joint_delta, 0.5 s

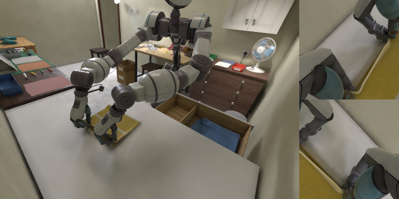R joints 86 18 -49 57 43 -73 16, 948 -121 194, -21 -3 -98, 96 19 -21, 0, tips 21 46 154, 30 63 155, 5 60 154. L joints 98 17 -77 50 70 -60 4, 957 62 198, -18 10 -98, -86 46 20, 0, tips 17 -44 155, 26 -62 154, 6 -61 155. Torso joints 450. Base. Camera 1265 421 736, -74 -38 -55, -49 87 5

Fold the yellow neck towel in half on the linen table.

R503494498485497506494500t503528489i499482492m501491495 L499495500489498505493500t507466487i503517492m500508495 B500500500
